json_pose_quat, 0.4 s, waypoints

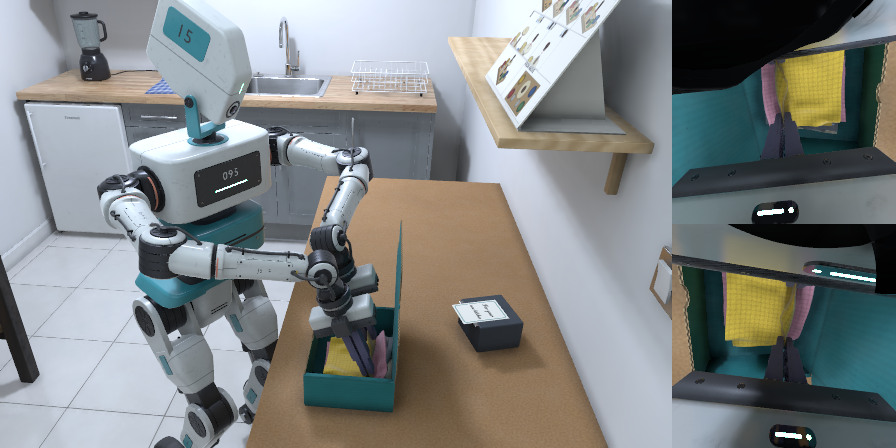R 643 -60 864, 30 22 -93, 76 54 37, 3. L 581 27 869, 30 22 -93, -75 -55 -37, 4. Base. Camera 1176 -763 1673, -59 66 -47, 75 66 0
{"right": {"position": [0.643, -0.060, 0.864], "rotation": [0.085, 0.449, 0.873, 0.167], "gripper": 0.003}, "left": {"position": [0.581, 0.027, 0.869], "rotation": [0.169, -0.875, 0.446, -0.088], "gripper": 0.004}, "base": [0.000, 0.000, 0.000]}

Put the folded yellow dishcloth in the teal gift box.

{"right": {"position": [0.644, -0.060, 0.862], "rotation": [0.086, 0.450, 0.873, 0.168], "gripper": 0.000}, "left": {"position": [0.581, 0.027, 0.867], "rotation": [0.169, -0.875, 0.446, -0.089], "gripper": 0.000}}
